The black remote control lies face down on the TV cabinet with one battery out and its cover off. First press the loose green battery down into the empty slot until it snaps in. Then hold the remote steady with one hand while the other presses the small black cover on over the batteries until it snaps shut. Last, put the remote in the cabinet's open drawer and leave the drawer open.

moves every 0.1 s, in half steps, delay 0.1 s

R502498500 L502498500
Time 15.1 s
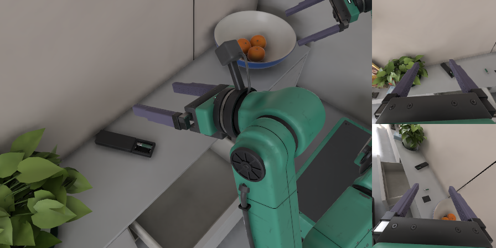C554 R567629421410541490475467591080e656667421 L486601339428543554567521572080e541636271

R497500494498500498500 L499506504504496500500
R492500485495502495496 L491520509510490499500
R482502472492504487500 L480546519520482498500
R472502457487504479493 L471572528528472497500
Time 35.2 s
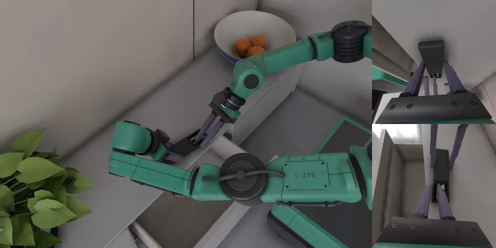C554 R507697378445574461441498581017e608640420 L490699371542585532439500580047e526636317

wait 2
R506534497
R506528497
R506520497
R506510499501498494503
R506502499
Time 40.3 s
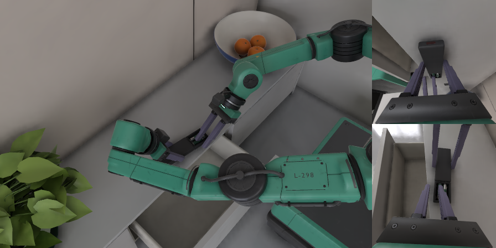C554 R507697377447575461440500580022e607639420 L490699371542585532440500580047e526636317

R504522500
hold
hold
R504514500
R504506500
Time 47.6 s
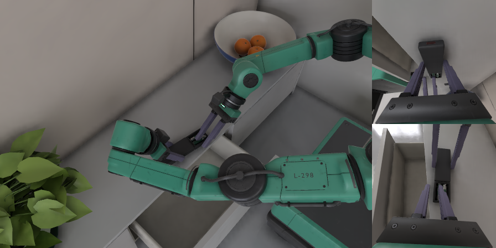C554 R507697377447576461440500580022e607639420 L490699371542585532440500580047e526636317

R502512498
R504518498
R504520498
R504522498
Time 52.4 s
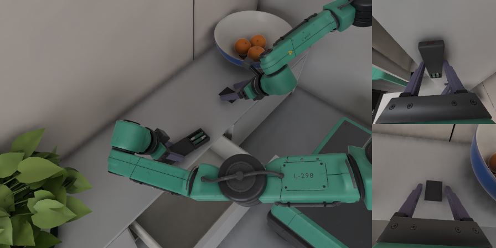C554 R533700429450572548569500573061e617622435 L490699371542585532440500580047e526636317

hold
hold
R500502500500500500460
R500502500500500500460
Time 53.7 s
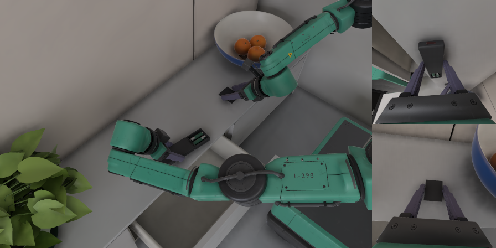C554 R533701430449572548569500573047e617622434 L490699371542585532440500580047e526636317

R502478498
R498460498500498500500
R495450493500494498500e505472505
R487456477498482496500e505472505
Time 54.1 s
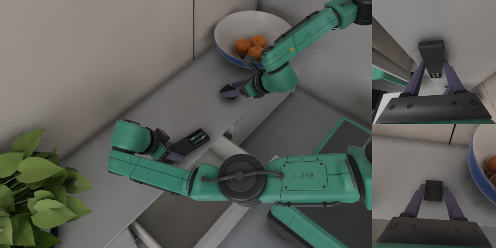C554 R532694429449572547567500574047e618618435 L490699371542585532440500580047e526636317

R477470463495468495500e502478504
R467486450495456493500
R462496440495448493500
R460498435495444493500
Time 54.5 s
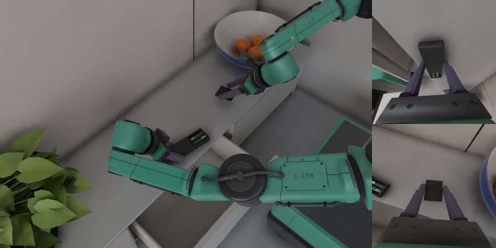C554 R527690420443576531547499588047e618615436 L490699371542585532440500580047e526636317

R461500432495442495500
R461500432498442498500
R462500434498444500500
R464500434498444502500
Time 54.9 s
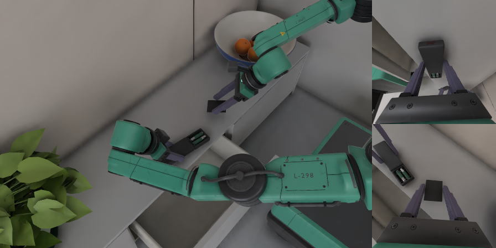C554 R518690406438579505507499600047e616617434 L490699371542585532440500580047e526636317

R464500434497444506500
R464498434495444511500
R464498436496444513500
R466502440496448513500
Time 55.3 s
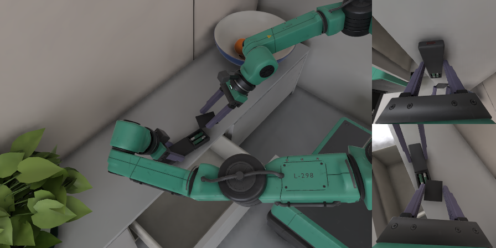C554 R509690391439575475462501593047e612629429 L490699371542585532440500580047e526636317

R473506447496454513500
R483512464495470509500
R491518479497484504500
R497516490500492502500
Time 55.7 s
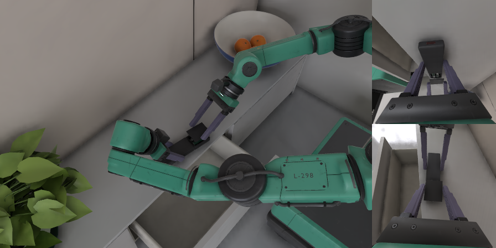C554 R505692383443571459442501582047e609637423 L490699371542585532440500580047e526636317

R500510496
R502504500
hold
hold
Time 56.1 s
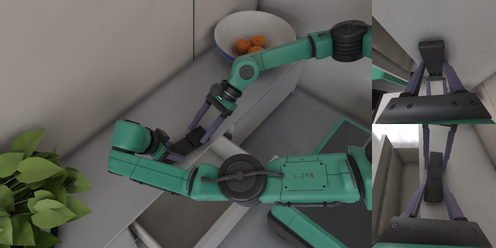C554 R504695382443571458440500580047e608640420 L490699371542585532440500580047e526636317

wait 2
R500502502
R500506502
R502508500
R502510500
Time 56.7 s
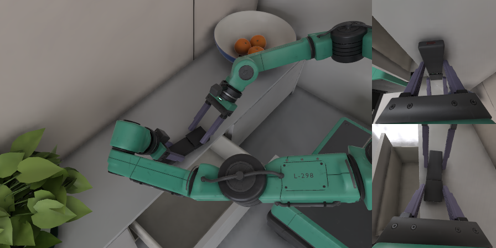C554 R504696383443571458440500580047e608640420 L490699371542585532440500580047e526636317

R502514500
R502518500500500500500
R502522500
R500524502
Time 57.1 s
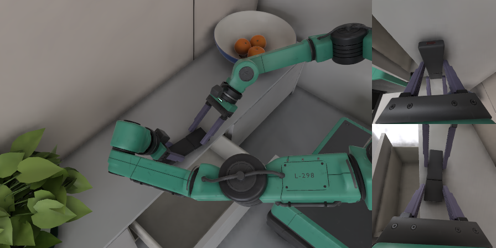C554 R504697382443570457440500580047e608641420 L490699371542585532439500580047e526636317

hold
hold
R502522502
R502518502
R502512502
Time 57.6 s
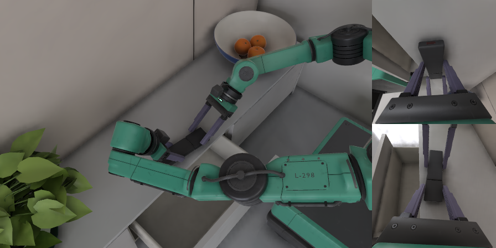C554 R504697382443569457440500580047e609642419 L490699371542585532439500579047e526636317

R502504500
R502502500
R500498500502500500519
hold
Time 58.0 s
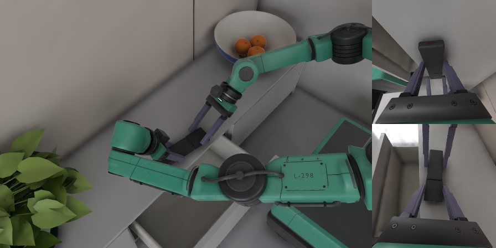C554 R504697382443570457440500580047e608641420 L490699371542585532440500580047e526636317

hold
R502498500
R502496500500500500500 L502496500
R506488501 L502488500
R510476503500500498504 L502478498
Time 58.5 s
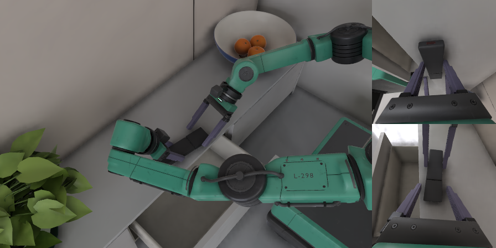C554 R504697383443571458440500580066e609641420 L490699371542585532440500580047e526636316

R513462506502500498500 L509464493
R515450508502500498506 L520460485500498500500
R513454506 L542470468500494500500
R508468503 L561482454502492498500
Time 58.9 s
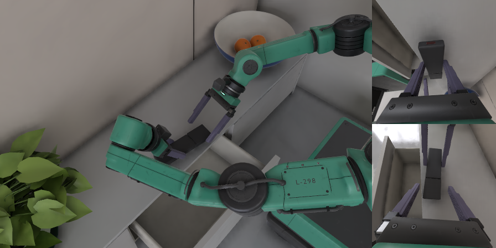C554 R507688384444572458440500580076e610635425 L492693369541585532439500579047e526636304

R504484501500500500500 L572490445502492498500
L578496444500492498500
R502498500 L576504446500494498500
L566516451501494496500
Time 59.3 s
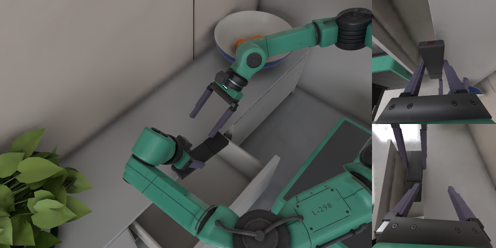C554 R508686384444572458440500580076e611634426 L508691358539585535434499575047e533631281

L548540466
L528564480500498498500
L511582491
L503592496
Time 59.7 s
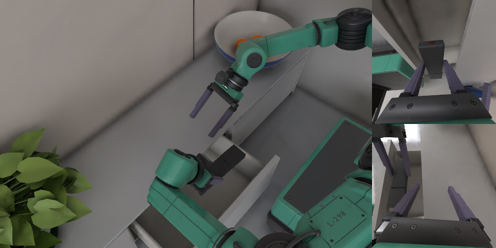C554 R508686384444572458440500580076e611634426 L516702351539585536432501573047e535630277

L502596498
L500596500
L500596500
L500594500
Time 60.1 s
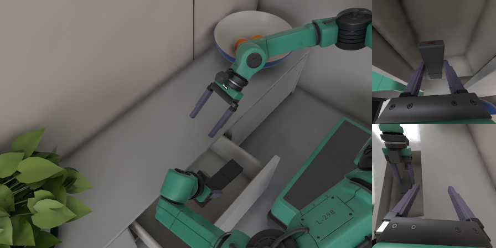C554 R508686384444572458440500580076e611634426 L516723351540584536432501574047e536641283

L500588500
L500578500
L500560500
L500542500
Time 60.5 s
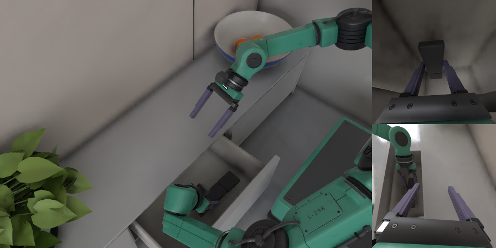C554 R508686384444572458440500580076e611634426 L516740351540584536432501574047e537649289

L500526500
L500516500
L500508500
L500504500
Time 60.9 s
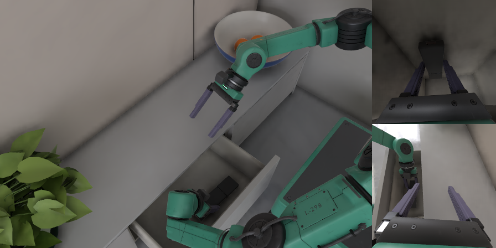C554 R508686384444572458440500580076e611634426 L516747351539585536432500573047e538654293

hold
hold
hold
L500496500500500500515
hold
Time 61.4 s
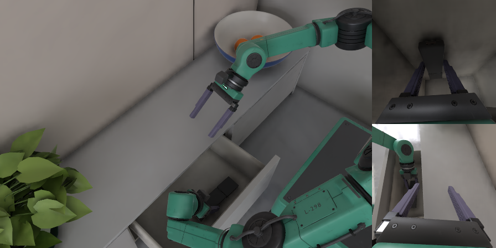C554 R508686384444572458440500580076e611634426 L516748351539585536432500573047e539654294

L500498500
hold
L500494500
L502486500
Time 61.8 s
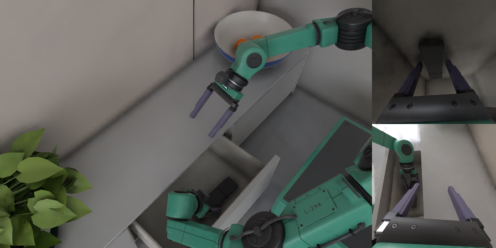C554 R508686384444572458440500580076e611634426 L516748351539585536432500573062e539654294

L502470500
L500448500
L500426500500500500504
L500408500
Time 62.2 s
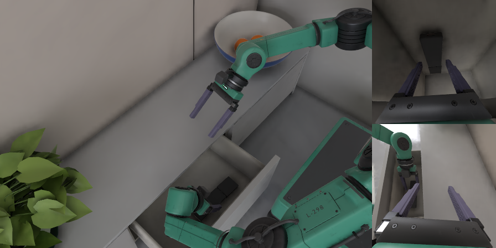C554 R508686384444572458440500580076e611634426 L516740351539585536432500573062e538650290

L500396500500500500507
L502388500
L502386500502500498510
L502386500
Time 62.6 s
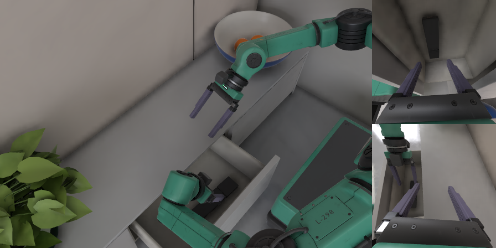C554 R508686384444572458440500580076e611634426 L516718351538585536432500573072e536638280

L500388500500500498503
L500392500
L502408500
L502434500
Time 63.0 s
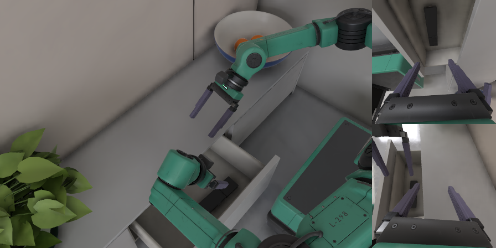C554 R508686384444572458440500580076e611634426 L516693351538585536432500573075e536624274

L500462500
L500484500
hold
L502498502
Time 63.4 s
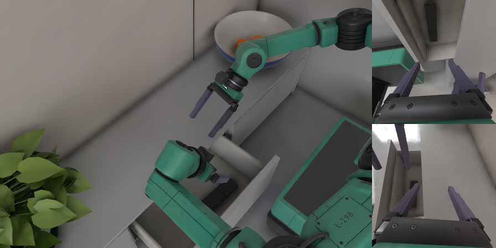C554 R508686384444572458440500580076e611634426 L516688351539585536432500573075e536623273

hold
hold
hold
hold
hold
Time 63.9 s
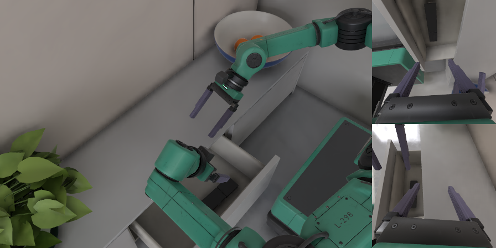C554 R508686384444572458440500580076e611634426 L516688351539585536432501573075e536623274

hold
hold
hold
hold
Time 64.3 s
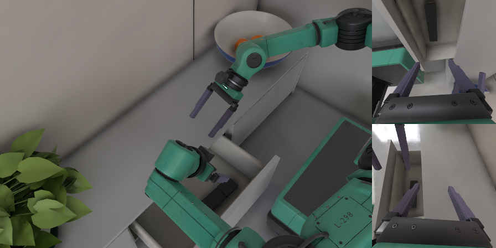C554 R508686384444572458440500580076e611634426 L516688351539585536432501573075e536623274

done
